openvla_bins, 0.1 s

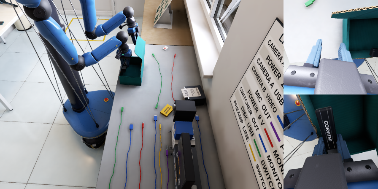R -117 -214 1333, 2 65 76, 98 14 -15, 29. L -40 -409 1422, 23 70 68, -33 71 -62, 41. Base. Camera 1720, 1 -66 -75

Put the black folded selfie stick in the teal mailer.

131 133 142 128 124 126 46 128 128 128 128 128 128 112 128 128 128
